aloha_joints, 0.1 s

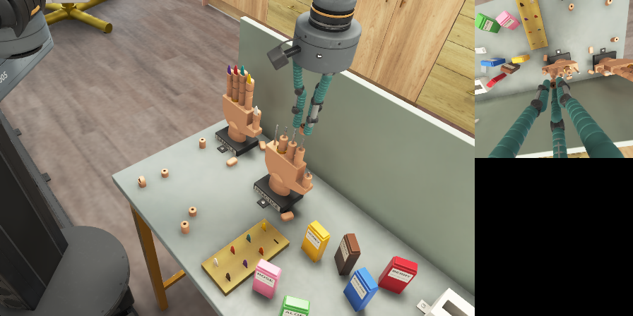R joints 9 -14 60 44 -26 90 -99, 714 14 249, 0 0 -100, -97 23 0, 16. Torso joints 877. Base. Camera 625 -529 682, -5 70 -71, 99 11 4
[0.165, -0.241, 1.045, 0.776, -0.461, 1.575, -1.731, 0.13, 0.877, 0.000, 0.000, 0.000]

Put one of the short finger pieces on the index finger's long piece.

[0.169, -0.249, 1.058, 0.786, -0.448, 1.538, -1.713, 0.08, 0.877, 0.000, 0.000, 0.000]
